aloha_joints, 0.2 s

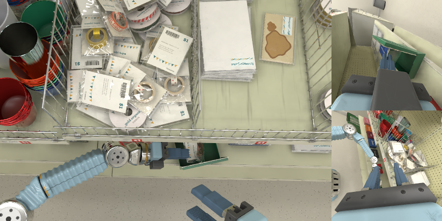R joints -112 29 -137 80 60 90 67, 406 -149 1078, 56 67 -49, 73 -13 67, 40. L joints 21 69 64 89 -24 28 -146, 578 -146 649, 8 -93 -37, -9 36 -93, 2. Torso joints 248. Camera 371 -88 1733, 31 0 -95, 2 -100 0
[0.367, 1.208, 1.125, 1.557, -0.413, 0.490, -2.555, 0.02, -1.957, 0.512, -2.394, 1.396, 1.047, 1.566, 1.161, 0.42, 0.248]

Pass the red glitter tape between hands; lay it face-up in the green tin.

[0.344, 1.227, 1.119, 1.521, -0.416, 0.518, -2.562, 0.05, -1.956, 0.512, -2.393, 1.395, 1.047, 1.566, 1.161, 0.42, 0.248]
